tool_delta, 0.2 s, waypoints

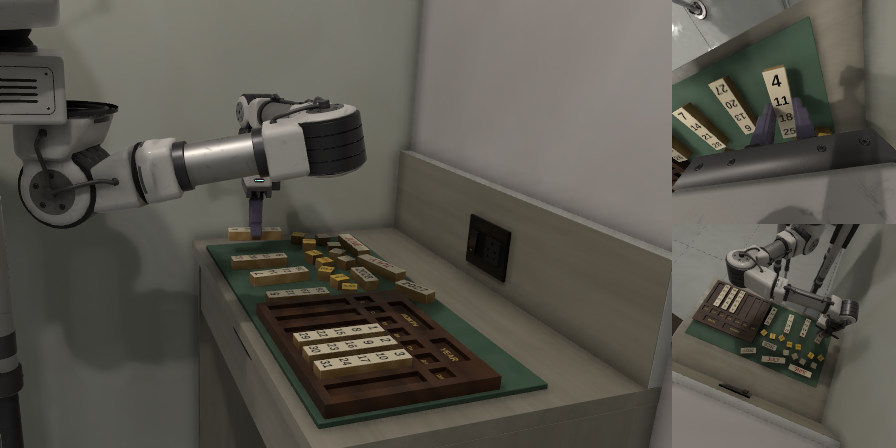R -137 377 1248, 0 100 0, -21 0 98, 24. Camera 437, 1 28 96, 100 -5 0

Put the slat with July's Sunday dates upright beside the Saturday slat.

R493463485500500523491
